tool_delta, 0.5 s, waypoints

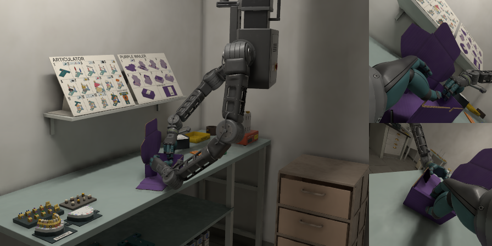R -70 623 2113, -4 98 -21, -24 -21 -95, 3, tips 16 40 122, 23 58 125, 7 58 124, -10 43 56. L -99 589 1962, 21 11 97, 92 31 -23, 54, tips 22 -14 125, 21 -83 125, 4 -84 125, -11 -86 121. Base. Camera 671, 0 20 98, 100 0 0

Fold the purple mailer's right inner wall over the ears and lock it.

R502497515501500500497t504530484i497484493m499484492r500499501 L495506500500501499503t493503500i500500500m500501500r499502500 B500501500
